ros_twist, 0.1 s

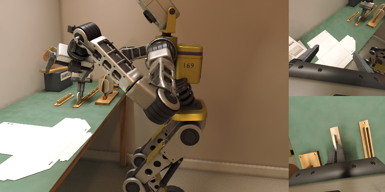R 512 -125 55, 0 34 -94, 100 0 0, 4. L 363 368 276, 57 -50 -65, -79 -55 -27, 110. Base. Camera -3 1155 443, 11 -95 -28, -99 -13 4

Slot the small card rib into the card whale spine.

right_twist: {linear: {x: 0.003, y: -0.001, z: 0.128}, angular: {x: 0.00, y: 0.00, z: -0.26}}
right_gripper: {position: 0.000}
left_twist: {linear: {x: 0.000, y: 0.000, z: 0.000}, angular: {x: 0.00, y: 0.00, z: 0.00}}
left_gripper: {position: 0.110}
cmd_vel: {linear: {x: 0.000, y: 0.000}, angular: {z: 0.00}}
